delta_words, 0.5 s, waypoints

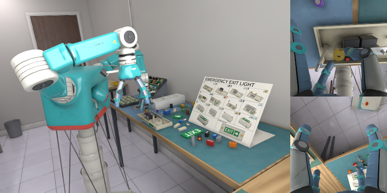R -65 175 681, 0 100 1, 69 -1 72, 126, tips 0 -73 123, 72 0 123, 0 72 123, -72 0 123. L -36 415 1307, 0 100 1, 92 0 -39, 33, tips 0 24 123, 92 0 112, 0 -23 124, -95 0 109. Base. Camera 486, -3 25 97, 99 11 0

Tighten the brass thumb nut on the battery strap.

L up 1 ccw 22 open 2t500500500i504500496m500499500r499500499 B500500500
